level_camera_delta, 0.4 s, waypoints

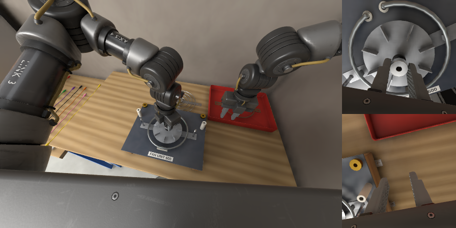R 254 422 284, 0 100 0, 97 0 -23, 36. L -16 450 252, 0 100 0, 61 0 -79, 28. Base. Head 3 55. Camera 583, 0 82 57, 100 0 0

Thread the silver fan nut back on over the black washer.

R500500499500500500500 L500503500500494500495 B500500500
